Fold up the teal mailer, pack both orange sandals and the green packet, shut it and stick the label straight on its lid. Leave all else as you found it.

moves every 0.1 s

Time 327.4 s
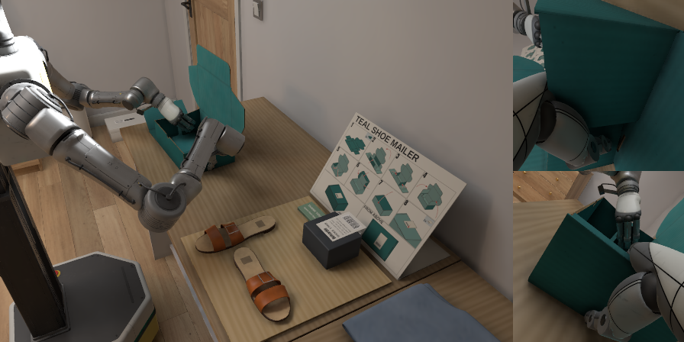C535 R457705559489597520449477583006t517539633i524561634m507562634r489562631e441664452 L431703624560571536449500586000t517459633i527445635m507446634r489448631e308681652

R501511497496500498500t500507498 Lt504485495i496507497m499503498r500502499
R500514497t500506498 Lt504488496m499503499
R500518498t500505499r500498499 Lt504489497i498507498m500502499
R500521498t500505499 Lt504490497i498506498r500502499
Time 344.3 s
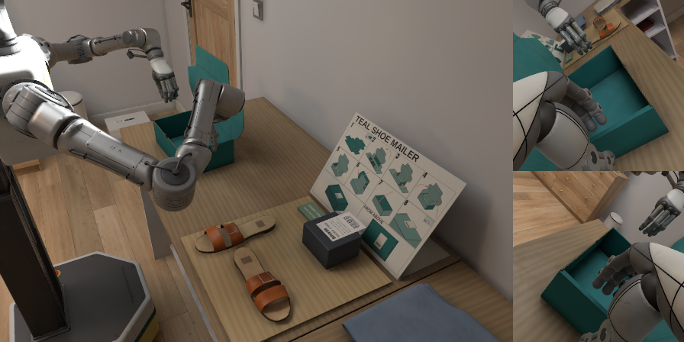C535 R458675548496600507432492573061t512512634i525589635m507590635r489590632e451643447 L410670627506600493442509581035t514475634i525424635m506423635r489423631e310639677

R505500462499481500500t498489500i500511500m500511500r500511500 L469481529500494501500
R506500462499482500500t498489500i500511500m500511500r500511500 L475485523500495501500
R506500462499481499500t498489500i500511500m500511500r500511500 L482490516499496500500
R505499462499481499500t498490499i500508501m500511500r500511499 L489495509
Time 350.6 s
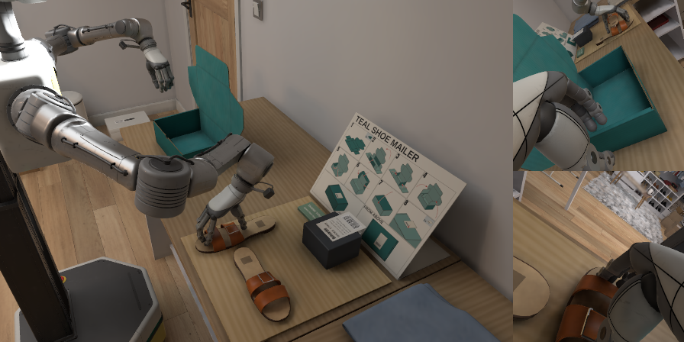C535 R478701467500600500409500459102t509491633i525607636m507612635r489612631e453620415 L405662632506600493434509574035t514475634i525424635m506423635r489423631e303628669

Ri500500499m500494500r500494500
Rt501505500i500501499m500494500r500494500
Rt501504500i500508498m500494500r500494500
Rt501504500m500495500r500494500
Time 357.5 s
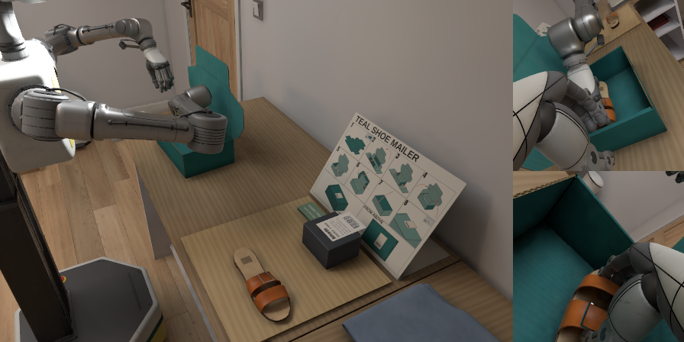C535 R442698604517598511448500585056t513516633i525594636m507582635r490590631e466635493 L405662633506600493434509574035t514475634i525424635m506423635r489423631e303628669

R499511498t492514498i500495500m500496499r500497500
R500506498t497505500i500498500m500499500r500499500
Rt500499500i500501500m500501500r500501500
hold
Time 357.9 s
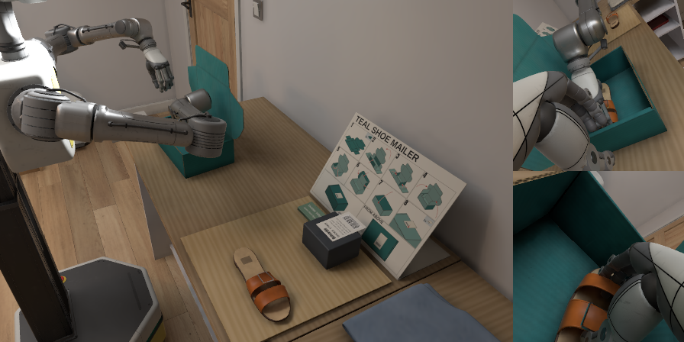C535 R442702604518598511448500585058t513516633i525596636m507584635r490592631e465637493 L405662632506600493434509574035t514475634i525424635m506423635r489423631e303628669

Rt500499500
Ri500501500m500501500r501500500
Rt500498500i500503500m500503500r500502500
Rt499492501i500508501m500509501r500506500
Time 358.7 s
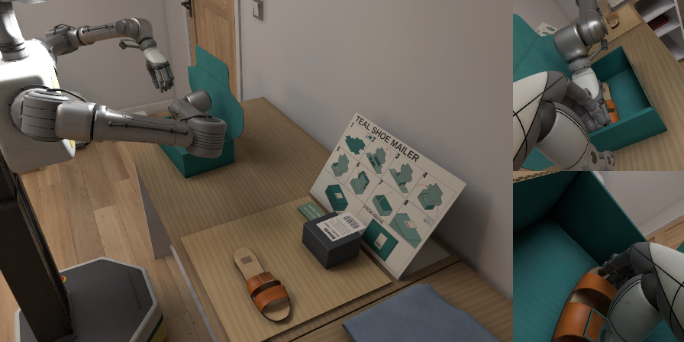C535 R442703604518598511448500585100t510496633i525614634m506609634r489609631e465637493 L405662633506600493434509574035t514475634i525424635m506423635r489423631e303628669

Ri500499501m500501501r500501500
Ri500496502m500497501
Rr500497501
hold
Rt500501500
Ri500499500
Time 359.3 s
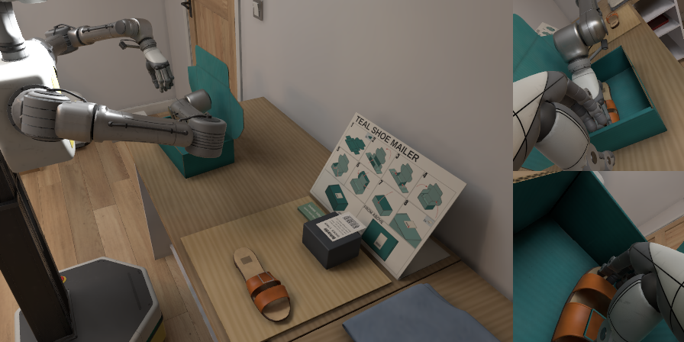C535 R442703604518598511448500585100t509494633i525612635m506609635r489609632e465637493 L405662633506600493434509574035t514475634i525424635m506423635r489423631e303628669

Ri500498501
Ri500498501
Ri500498500
R500499498i500497500
hold
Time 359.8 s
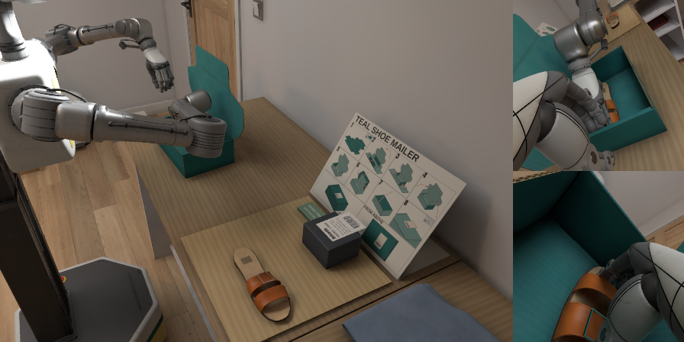C535 R442703604518598511448500585097t509494633i525606637m506609635r489609632e465637493 L405662633506600493434509574035t514475634i525424635m506423635r489423631e303628669

R500499498i500505498
hold
Ri500505498
Ri500503498
R498490498499500502500t499496500i501506498m500504500r500504500
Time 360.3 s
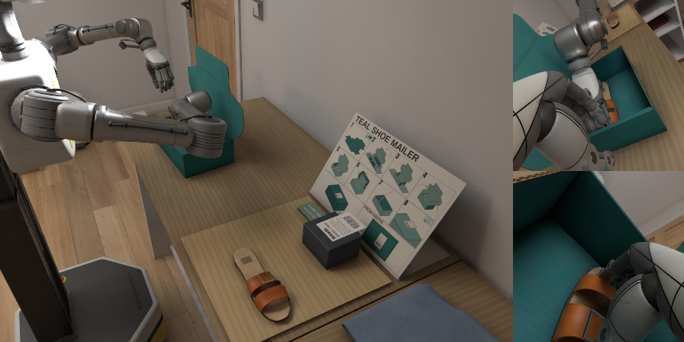C535 R442702603517598511448500585097t509494633i524605637m506609635r489610632e465637493 L405662633506600493434509574035t514475634i525424635m506423635r489423631e303628669

R497474497497500505500
R496459495495500507500
R495450493494500509500
R498451484495500509500
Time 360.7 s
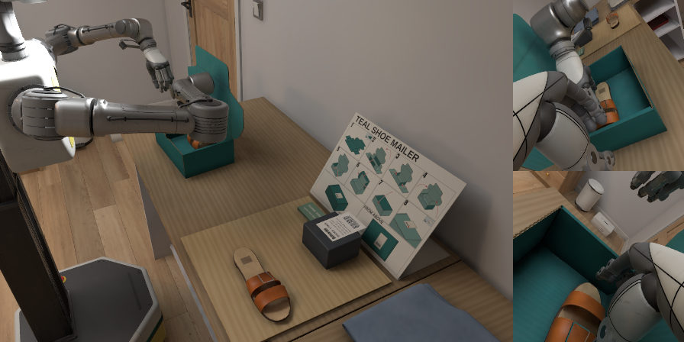C535 R440685601507600504448500585104t509490633i525608636m506613636r489613632e468625493 L405662633506600493434509574035t514475634i525424635m506423635r489423631e303628669

R504456471496500508500
R511469459496500506500e508476466
R516483451
R518493448
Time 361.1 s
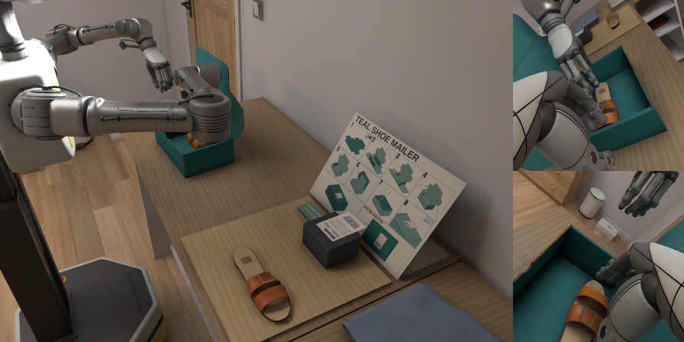C535 R444675586501600500448500585104t509490633i525608636m506613636r489613632e471615479 L405662632506600493434509574035t514475634i525424635m506423635r489423631e303628669

R518497447
R518498447
R519498447e495493451
R519499447499501500500e492491451 Le503503500
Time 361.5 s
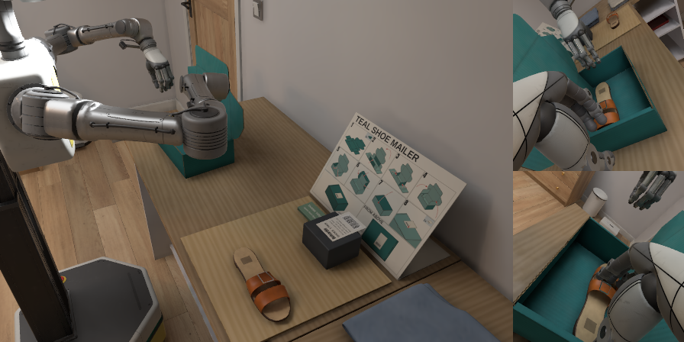C535 R453673561500600501448500586104t509490633i525608636m506613635r489613632e470613457 L405662633506600493434509574035t514475634i525424635m506423635r489423631e302627669

R518499446e490491452
R518499446e487491454
R519497447
R519499447
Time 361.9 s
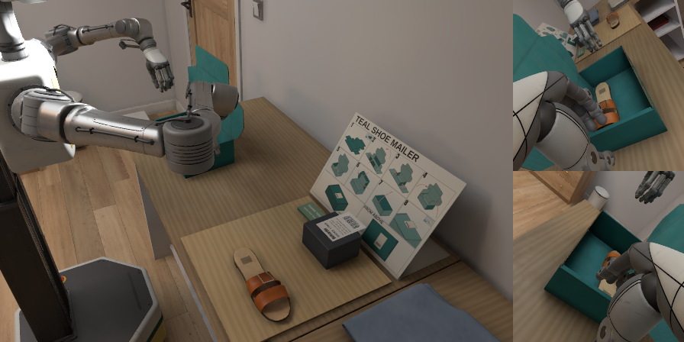C535 R461673539501600500449500586104t509490633i525608636m506613636r489613632e465608436 L405662632506600493434509574035t514475634i525424635m506423635r489423631e303628669

R519499447
R519499447499501500500
R519499447
R518500447e478488468
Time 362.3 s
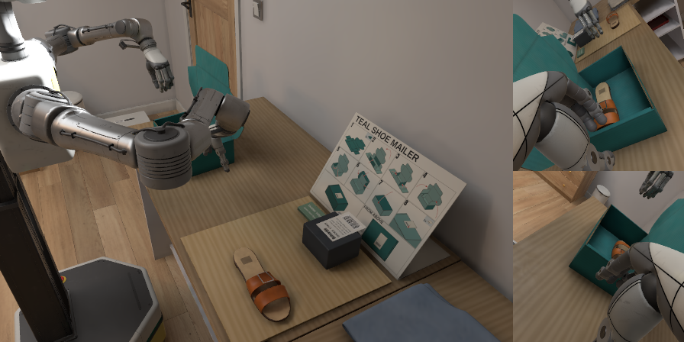C535 R469673517501600500450500586104t509490633i525608636m506613636r489613632e455605418 L405662632506600493434509574035t514475634i525424635m506423635r489423631e303628669

R518500447e480488474
R519501447e480490476
R519503447e481492479
R519503448e482492482
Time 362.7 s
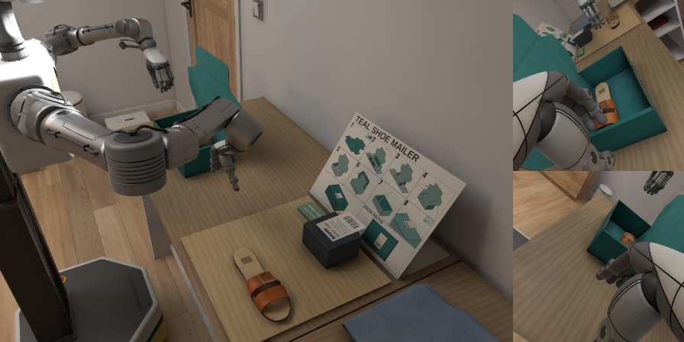C535 R476673497500600500450500586104t509490633i525608636m506613636r489613632e446600407 L405662632506600493434509574035t514475634i525424635m506423635r489423631e303628669

R519503448499501500500
R518503448
R518503448
R518504448
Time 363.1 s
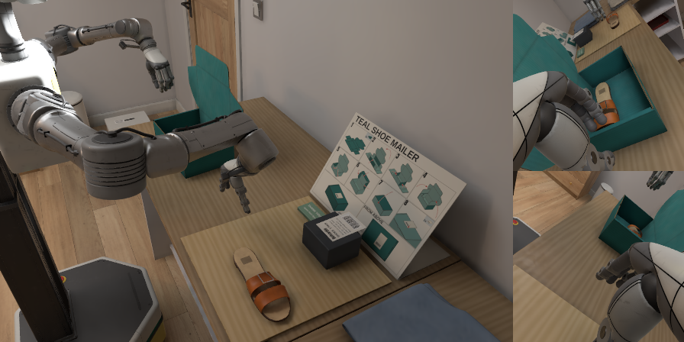C535 R486675472500600500450500587104t509490633i525608636m506613636r489613632e439597400 L405662632506600493434509574035t514475634i525424635m506423635r489423631e303628669

R518504448
R518504449499501500500
R518503449
R518503448e501501500
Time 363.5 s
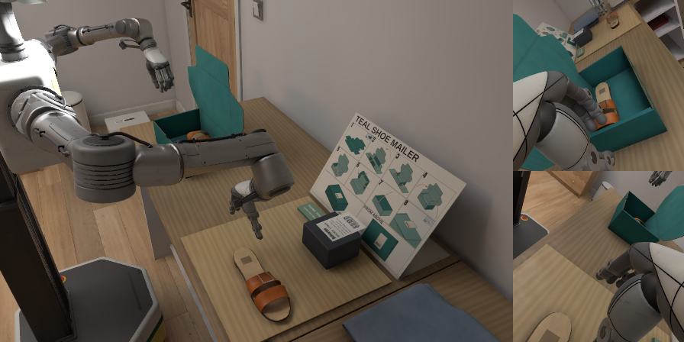C535 R494677450500600501451500587104t509490633i525608636m506613635r489613632e435596397 L405662632506600493434509574035t514475634i525424635m506423635r489423631e303628669

R518504449
R518504449
R518504449
R517506453499501500500
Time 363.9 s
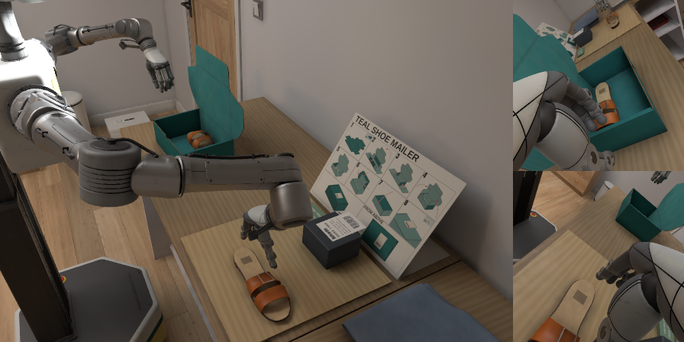C535 R502678428500600501451499587104t509490633i525608636m506613636r489613632e437599398 L405662632506600493434509574035t514475634i525424635m506423635r489423631e303628669

R513512460
R509515472
R504516487
R501512497
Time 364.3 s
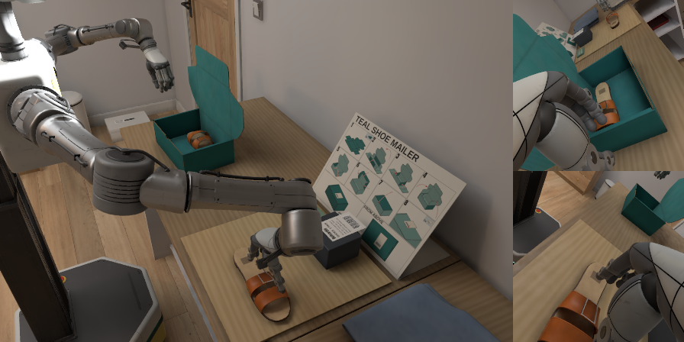C535 R505684418500600501452499588104t509490633i525608636m506613636r489613632e440605400 L405662632506600493434509574035t514475634i525424635m506423635r489423631e303628669

hold
R499500501
hold
hold
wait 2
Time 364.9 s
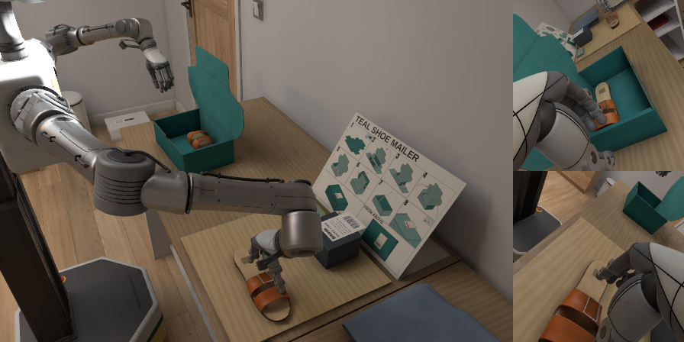C535 R505686418500600500452500588104t509490633i525608636m506613636r489613632e441606401 L405662632506600493434509574035t514475634i525424635m506423635r489423631e303628669

R498498502
hold
hold
hold
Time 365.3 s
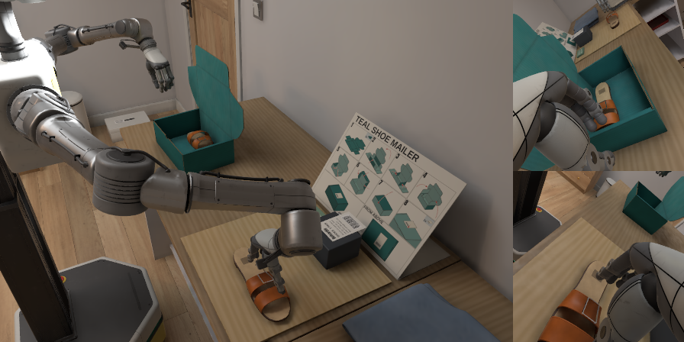C535 R505686418500600500452500588104t509490633i525608636m506613635r489613632e440606401 L405662632506600493434509574035t514475634i525424635m506423635r489423631e303628669

R499509500
R498519500e506509505
R498526501e508513506
R499527501e507516506
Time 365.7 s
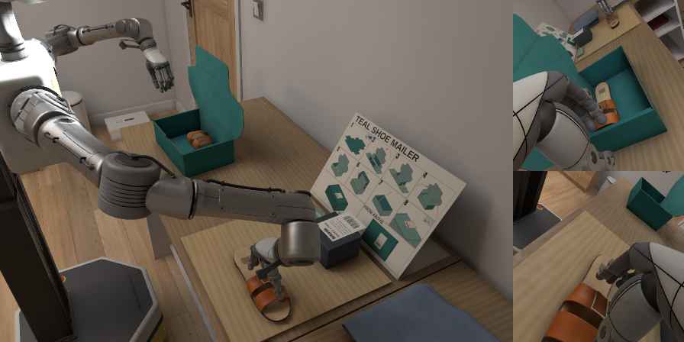C535 R505694418500600500452500588104t509490633i525608636m506613635r489613632e442609402 L405662632506600493434509574035t514475634i525424635m506423635r489423631e303628669

R499524500e506516506
R498518500e505511505
R499509500
hold
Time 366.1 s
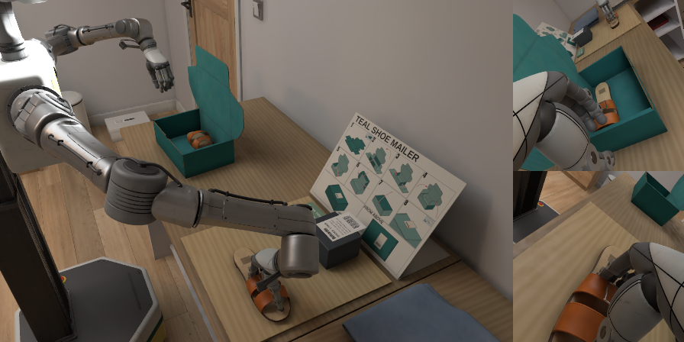C535 R505701418500600500452500588104t509490633i525608636m506613636r489613632e444614404 L405662632506600493434509574035t514475634i525424635m506423635r489423631e303628669

hold
Rt501504501i500503499m500498500r500498500
Rt501507501i500500499m500495500r500495500
Rt501507501i500500499
Ri500501499m500495500r500496500
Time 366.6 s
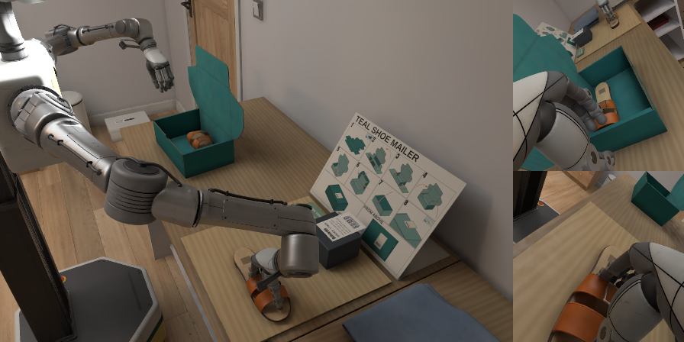C535 R505701418500600500452500588094t510496634i525605637m506609635r489609632e444614404 L405662632506600493434509574035t514475634i525424635m506423635r489423631e303628669

Rt501503500i500507498m500495500r500496500
Rt500503500m500495500r500496500
Rt501503500m500495500r500496500
Rt501503500m500495500r500496500
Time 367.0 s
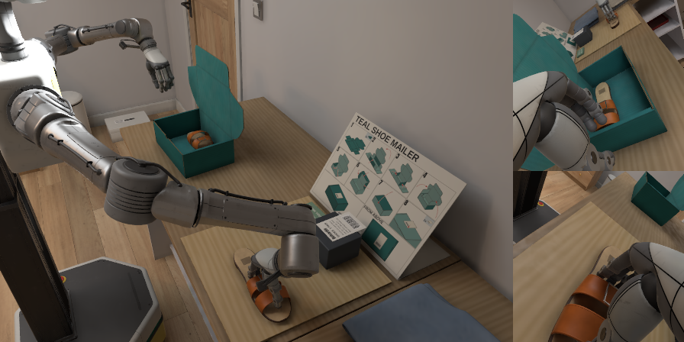C535 R505701418500600500452500588091t510500634i525611635m506603635r489604631e444614404 L405662632506600493434509574035t514475634i525424635m506423635r489423631e303628669

Rt501503500m500495500r500496500
Rt500498500m500495500r500496500
Rm500495500r500495500
Rm500495500r500495500
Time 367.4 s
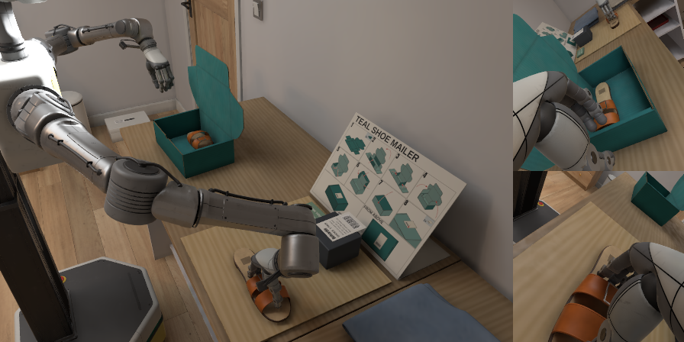C535 R505701418500600500452500588088t510499634i525611635m506597635r489599631e444614404 L405662632506600493434509574035t514475634i525424635m506423635r489423631e303628669

Rm500495500r500495500
Rt500499500m500495500r500501500
Rm500495500
Rm500495500
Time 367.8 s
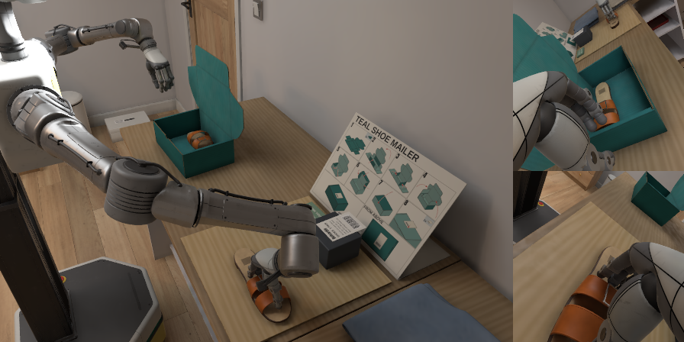C535 R505701418500600500452500588087t510498634i525611635m506591635r489598631e444614404 L405662632506600493434509574035t514475634i525424635m506423635r489423631e303628669

Rt500499500m500495500
Rt500504501i500499501m500499500
Rt500514501i500494501m500498499r500499500
Rt501523501i500489503m500496499r500497500
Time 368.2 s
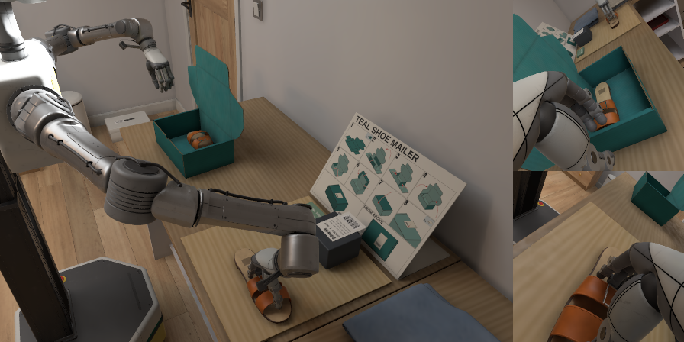C535 R505701418500600500452500588085t510498634i525610636m506589636r489599631e444614404 L405662632506600493434509574035t514475634i525424635m506423635r489423631e303628669

R498497500t500522501i500490503m500494499
R498487500t500518500i499492502m500488498r500496500
R499475501t499516499i499493501m500487498r500495500
R499467501t499516499
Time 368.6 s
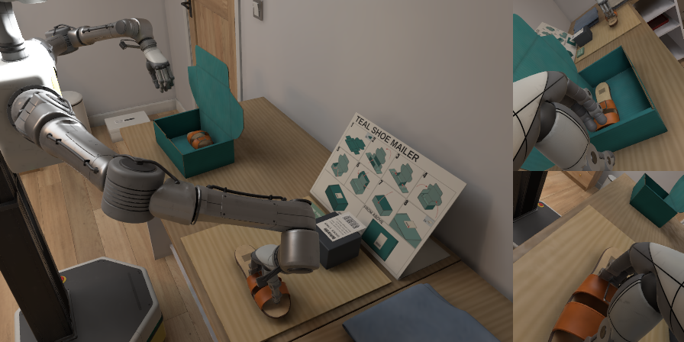C535 R505696418500600500452500588074t511505635i524602638m506589635r489597631e443611402 L405662632506600493434509574035t514475634i525424635m506423635r489423631e303628669

R498466500t499516499r500496500
R498477500t499518499i500493500m500490498r500496500
Rt498518499i500491500r500496500
Rt498518499m500491499r500496500
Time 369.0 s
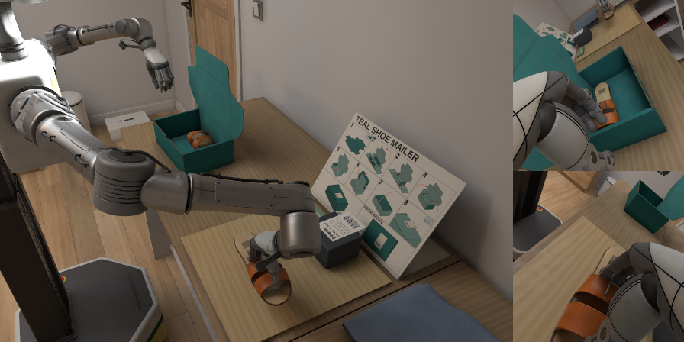C535 R505687418500600499452501588069t512508634i524601637m506585635r489594631e441606401 L405662632506600493434509574035t514475634i525424635m506423635r489423631e303628669

Rt498518499r500496500
R498495501t498518498i501495500r500496500
R497480505t497518499r500496500
R495466511t497517499
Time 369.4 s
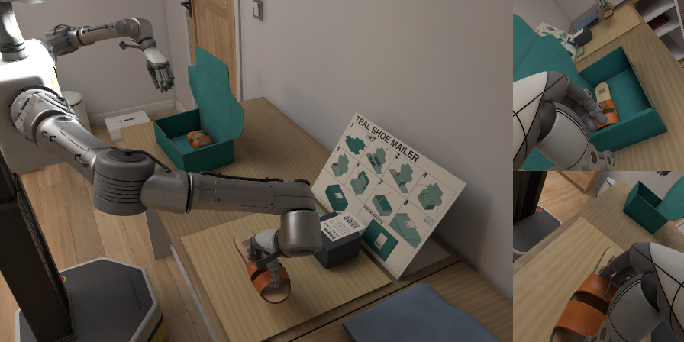C535 R505684419500600500452500588066t512509634i525598637m506583635r489593631e440605400 L405662632506600493434509574035t514475634i525424635m506423635r489423631e303628669

R490470527t496517499r500496500
R486483544t496517499
R484492552t496517499e497489499
R483495553501499500500t497520498i500492500m500489499r500496500
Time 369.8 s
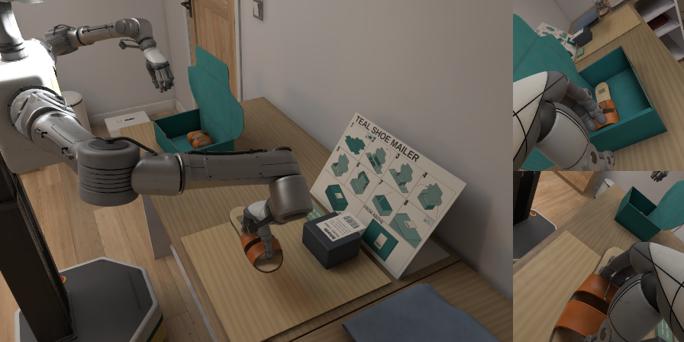C535 R500676435500600499452501588065t512509634i525598637m506583635r489592631e436598398 L405662632506600493434509574035t514475634i525424635m506423635r489423631e303628669

R483495553t496520498
R482495553t496520498
R482495553t496520498r500496500
R483495553502499500500t496521497i500495500m500491498
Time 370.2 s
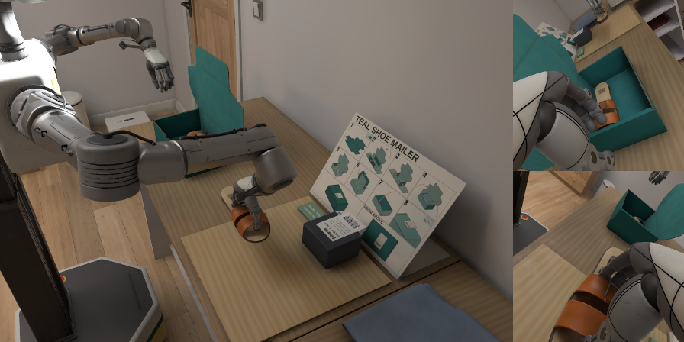C535 R493675458500600499451501587063t512509634i525596636m506581635r489591632e437596399 L405662632506600493434509574035t514475634i525424635m506423635r489423631e303628669

R483496553t495520497e513503511
R483496554t495520498
R484495553501499500500t495519498r500496499
R483495553t494519498
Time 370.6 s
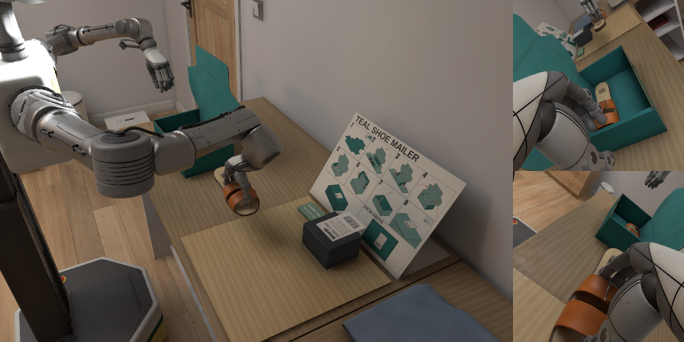C535 R487673481500600499450501586062t512510634i525595636m506581635r489591631e442598403 L405662632506600493434509574035t514475634i525424635m506423635r489423631e303628669

R482496552t494519498
R481496551t494519498r500496500
R479496551t494519498e520506523
R477496550501499500500t493519498
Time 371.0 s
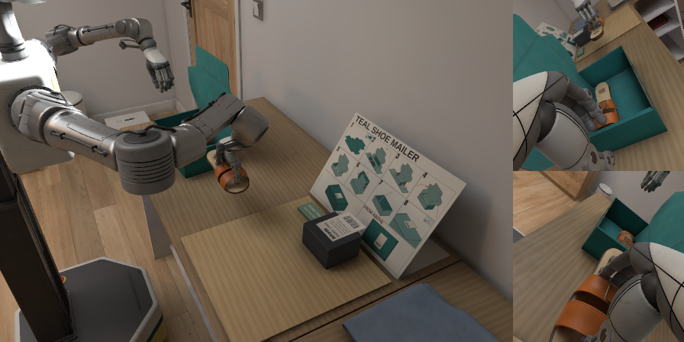C535 R480672500500600499450501586062t512510634i525595636m506581635r489590631e450601411 L405662632506600493434509574035t514475634i525424635m506423635r489423631e303628669

R474497549t493519498
R473498547t493519498
R471499546t493519498
R470499546t492519498e518506530
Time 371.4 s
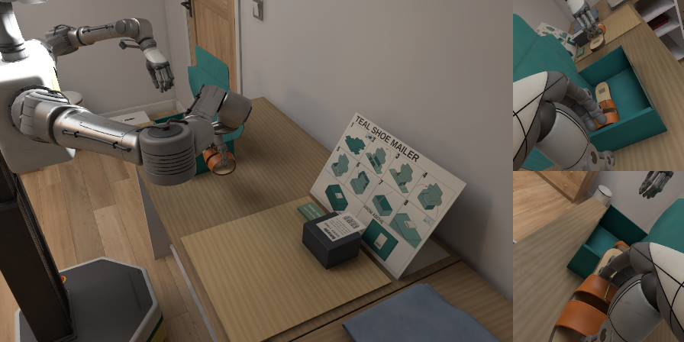C535 R468672524500600499449501586062t512510634i525595636m506581635r489590631e458605422 L405662632506600493434509574035t514475634i525424635m506423635r489423631e303628669

R469499546t492519498
R469498546t492519497
R470499546t491519497
R470499545t491519497m501492498
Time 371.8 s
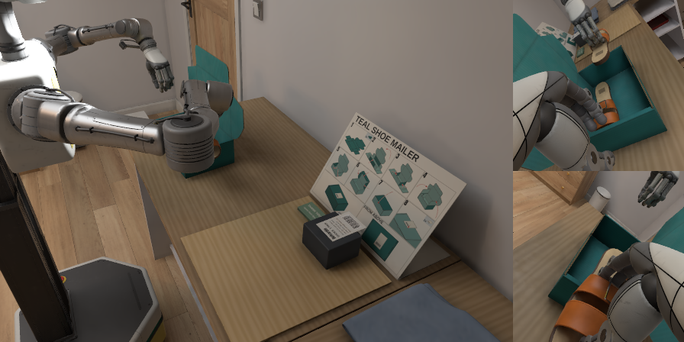C535 R455672544500600499449501586061t512510633i525595636m506581635r489590631e466608438 L405662632506600493434509574035t514475634i525424635m506423635r489423631e303628669

R470499545t491519498
R470499545t491519498e511506548
R470500545501499500500t490519498
R472503543t490519498
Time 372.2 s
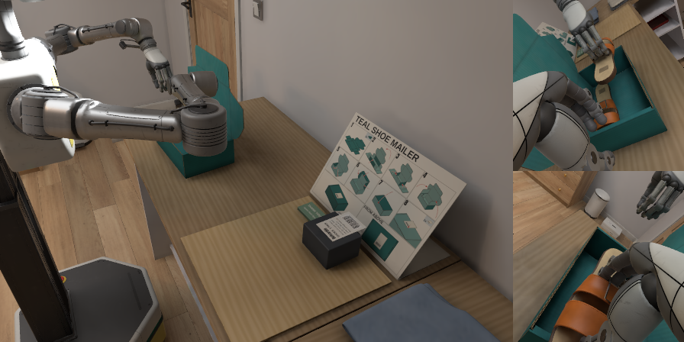C535 R442672564500600499448501585061t512510633i525595636m507580635r489590631e471611458 L405662633506600493434509574035t514475634i525424635m506423635r489423631e303627669

R477514534t490519498r501496500
R484524524t490519498
R492533512t490519498m500493499
R498536502t489519498
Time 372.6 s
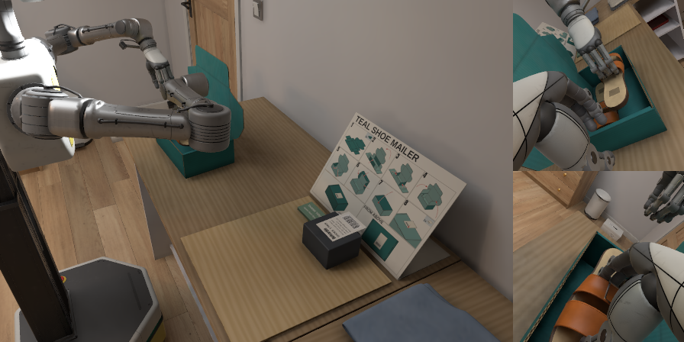C535 R434679576500600499448501585061t512510633i525595636m507580635r490590631e471620472 L405662633506600493434509574035t514475634i525424635m506423635r489423631e303628669

R501533498t489519498
R500526498t489519497
R500520499t489519497
R500516499t489519497i500496500
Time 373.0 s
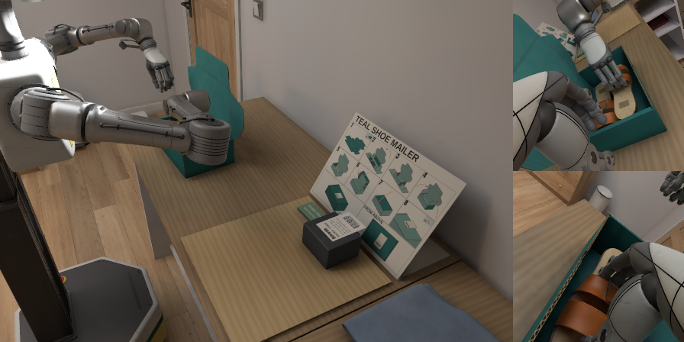C535 R435693576500600499448500585061t512510633i525595636m507581635r490590631e470628472 L405662633506600493434509574035t514475634i525424635m506423635r489423631e303628669

R500514499t489519498
R500515498t489519498
R500514498t489519498
R499512498t492514499i500497501m500494499r500497500e499506503
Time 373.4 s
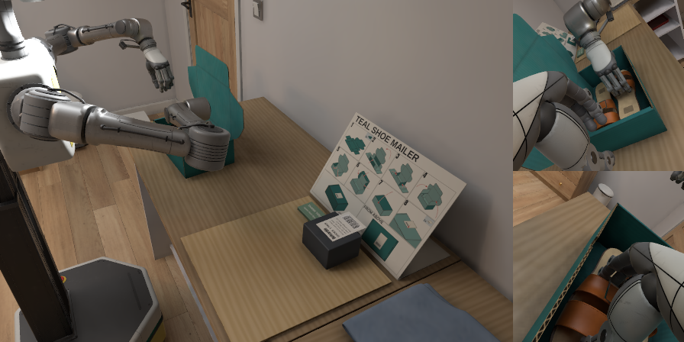C535 R435699576500600500448500585061t512510633i525595636m507581635r490590631e469633472 L405662633506600493434509574035t514475634i525424635m506423635r489423631e303628669

R499507498t497505500i500499500m500498500r500499500
Rt500500499i500501500m500501500r500501500
Rt500500499
Ri500501500m500501500r500501500
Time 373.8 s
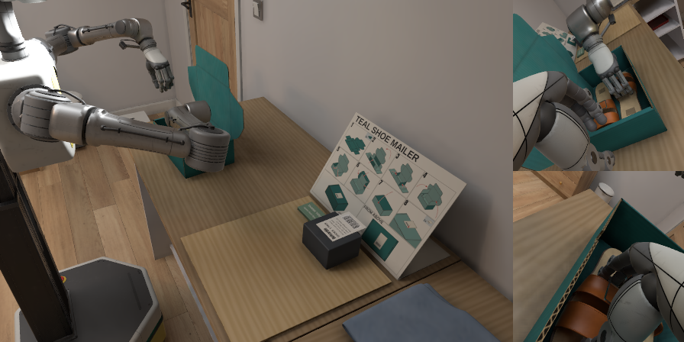C535 R435702576500600500448500585065t512508633i526596636m507583635r490592631e469633472 L405662633506600493434509574035t514475634i525424635m506423635r489423631e303628669

Rt500500501i500501500r500501500
Rt500497501i500503500m500502500r500503500
Rt499494501i500508500m500509500r500507500
Rt499492500i499511499m499517499r499511500
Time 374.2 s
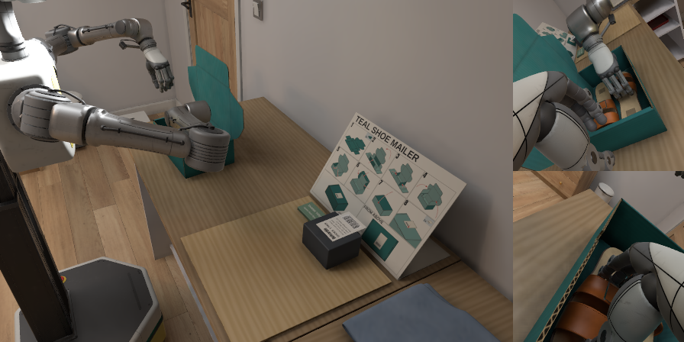C535 R435702576500600500448500585072t511505633i526600636m507586636r490595631e469633472 L405662633506600493434509574035t514475634i525424635m506423635r489423631e303628669

Rt498489500i499511499m499524498r499511500
Rt498490500i499507499m499522498r499510500
Rt499495500i500504499m500510500
Rm500501501
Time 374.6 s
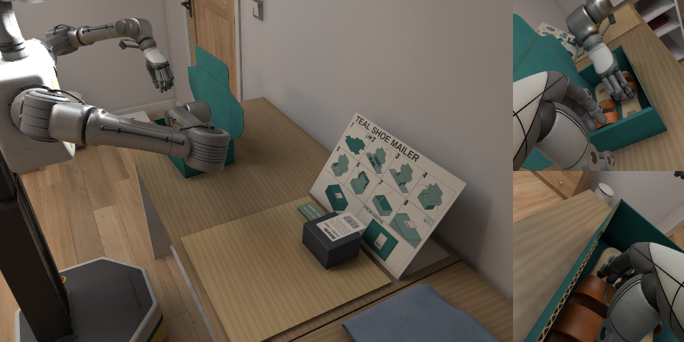C535 R435702576500600500448500585103t509492633i525611635m506612634r489608632e469633472 L405662633506600493434509574035t514475634i525424635m506423635r489423631e303628669

Ri500501500m500497501
hold
hold
Ri500499500
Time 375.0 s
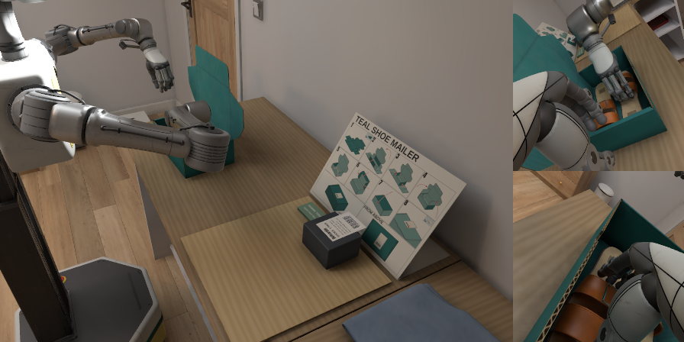C535 R435702576500600500448500585101t509493633i525613635m506609635r489609632e469633472 L405662633506600493434509574035t514475634i525424635m506423635r489423631e303628669

Ri500498500
R500499498i500498500
Ri500498500
hold
